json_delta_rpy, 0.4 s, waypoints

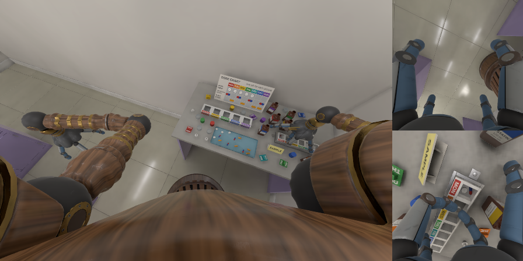R 389 -647 35, -1 1 -100, 69 -72 -1, 9, tips 0 -14 163, 132 0 168, 0 15 163, -137 0 165. L 437 650 72, 0 1 -100, 69 -73 0, 195, tips 0 110 179, 110 0 179, 0 -110 179, -110 0 179. Camera 98 -8 840, 44 -3 -90, -8 -100 0

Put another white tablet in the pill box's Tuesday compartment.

{"right": {"position": {"x": -0.7, "y": 0.4, "z": -6.4}, "rotation": {"roll": -0.4, "pitch": -0.2, "yaw": -0.1}, "grip": 0.06, "thumb": {"thumb_x": 0.0, "thumb_y": -2.4, "thumb_z": 0.1}, "index": {"index_x": 0.0, "index_y": 0.0, "index_z": -0.1}, "middle": {"middle_x": 0.0, "middle_y": 2.1, "middle_z": 0.2}, "ring": {"ring_x": -1.0, "ring_y": 0.0, "ring_z": 0.0}}, "left": {"position": {"x": -0.8, "y": 0.5, "z": -0.5}}}
